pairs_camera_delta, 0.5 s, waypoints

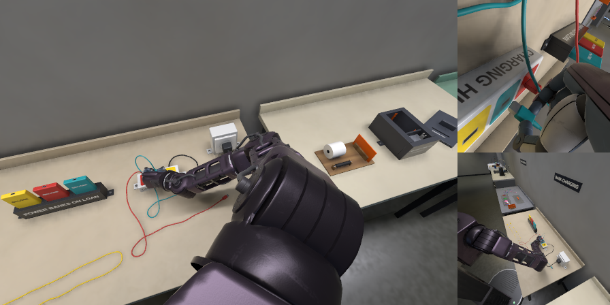R -265 62 773, -32 -49 82, -90 43 -9, 5, tips 17 24 92, 16 46 93, 5 38 53, -8 36 46, -19 36 42. Base. Head -61 53. Camera 718, 0 -60 -80

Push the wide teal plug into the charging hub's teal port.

position x=-1 y=-2 z=+2 rotation rx=-1.2 ry=-6.0 rz=+1.0 grip=-5 thumb thumb_x=+1 thumb_y=+15 thumb_z=-7 index index_x=+4 index_y=-18 index_z=-14 middle middle_x=+0 middle_y=+0 middle_z=+0 ring ring_x=+0 ring_y=+0 ring_z=+0 little little_x=+0 little_y=+0 little_z=+0 | head pan=+0.1 tilt=+0.0
